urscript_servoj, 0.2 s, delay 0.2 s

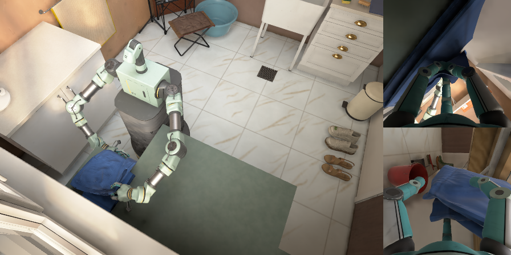R joints 66 27 -120 82 -143 -36 -110, 442 44 636, 0 96 -27, 50 23 83, 97, tips 0 -56 147, 49 28 146, -49 28 147. L joints 94 39 -115 56 -29 65 -40, 669 190 858, 23 -82 -53, 94 6 33, 1, tips 0 2 147, 4 -6 148, -12 -10 146. Torso joints 222. Base. Camera 755 736 2183, -43 -24 -87, -48 88 0
servoj([1.1459, 0.4783, -2.0911, 1.4333, -2.5035, -0.6358, -1.9238]) # right
rq_move(81) # right
set_thumb([0.000, -0.056, 0.147]) # right
set_index([0.049, 0.028, 0.146]) # right
set_middle([-0.049, 0.028, 0.147]) # right
servoj([1.6466, 0.6720, -2.0136, 0.9823, -0.5092, 1.1334, -0.6963]) # left
rq_move(254) # left
set_thumb([0.000, 0.002, 0.147]) # left
set_index([0.004, -0.006, 0.148]) # left
set_middle([-0.012, -0.010, 0.146]) # left
set_torso([0.222])
set_base([0.000, 0.000, 0.0000])

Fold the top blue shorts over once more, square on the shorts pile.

servoj([1.1391, 0.4491, -2.0812, 1.4270, -2.4969, -0.6066, -1.9384]) # right
rq_move(80) # right
set_thumb([0.000, -0.057, 0.147]) # right
servoj([1.6463, 0.6724, -2.0133, 0.9823, -0.5092, 1.1318, -0.6970]) # left
rq_move(181) # left
set_thumb([0.000, -0.028, 0.124]) # left
set_index([-0.031, 0.018, 0.111]) # left
set_middle([0.020, 0.012, 0.118]) # left
